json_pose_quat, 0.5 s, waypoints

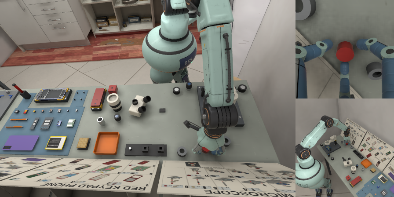R 467 -359 841, 0 0 -100, 28 96 0, 47, tips 0 -32 147, 28 16 147, -28 16 147. Base. Camera 549 -637 1514, -52 34 -79, 67 73 -13
{"arm": {"position": [0.467, -0.359, 0.841], "rotation": [0.002, -0.143, -0.990, 0.001], "gripper": 0.047, "thumb": [0.000, -0.032, 0.147], "index": [0.028, 0.016, 0.147], "middle": [-0.028, 0.016, 0.147]}, "base": [0.000, 0.000, 0.000]}

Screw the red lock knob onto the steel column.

{"arm": {"position": [0.467, -0.358, 0.840], "rotation": [0.001, -0.143, -0.990, 0.001], "gripper": 0.037, "thumb": [0.000, -0.027, 0.147], "index": [0.023, 0.013, 0.147], "middle": [-0.023, 0.014, 0.147]}}
